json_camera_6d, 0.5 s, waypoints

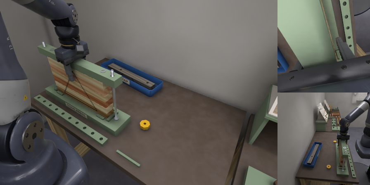R -243 -73 700, -2 78 63, -57 51 -64, 57. Base. Camera 1363, 2 -78 -62
{"arm": {"position": [-0.243, -0.073, 0.700], "rotation": [0.818, 0.374, -0.437, -0.575, 0.507, -0.642], "gripper": 0.057}, "base": [0.000, 0.000, 0.000]}

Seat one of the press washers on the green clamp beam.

{"arm": {"position": [-0.243, -0.090, 0.686], "rotation": [0.819, 0.369, -0.441, -0.574, 0.511, -0.639], "gripper": 0.060}, "base": [0.000, 0.000, 0.000]}
